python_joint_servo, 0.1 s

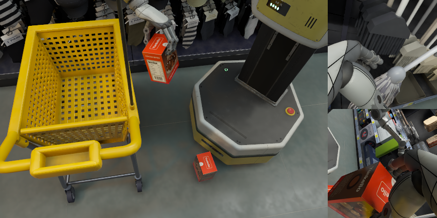R joints -9 42 22 139 107 -94 -72, 361 -298 711, 30 32 -90, -30 93 23, 68, tips 11 6 134, 25 90 136, 6 91 135, -11 90 132. L joints -12 25 12 114 37 -47 61, 537 448 594, 54 -62 -57, -70 -70 9, 104, tips 9 10 133, 25 -112 135, 6 -113 135, -11 -113 131. Torso joints 509. Camera 863 119 1426, -39 -30 -87, -65 76 4
right.servo_j([-0.157, 0.740, 0.381, 2.423, 1.859, -1.649, -1.260])
right.gripper.move(0.068)
right.move_thumb(0.011, 0.006, 0.134)
right.move_index(0.025, 0.090, 0.136)
right.move_middle(0.006, 0.091, 0.135)
right.move_ring(-0.011, 0.090, 0.132)
left.servo_j([-0.206, 0.435, 0.210, 1.995, 0.652, -0.819, 1.071])
left.gripper.move(0.104)
left.move_thumb(0.009, 0.010, 0.133)
left.move_index(0.025, -0.112, 0.135)
left.move_middle(0.006, -0.113, 0.135)
left.move_ring(-0.011, -0.113, 0.131)
torso.move(0.509)

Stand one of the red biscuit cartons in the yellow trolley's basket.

right.servo_j([-0.067, 0.823, 0.451, 2.373, 2.031, -1.649, -1.212])
right.gripper.move(0.054)
right.move_thumb(0.009, 0.021, 0.134)
right.move_index(0.024, 0.083, 0.135)
right.move_middle(0.006, 0.086, 0.135)
right.move_ring(-0.011, 0.088, 0.132)
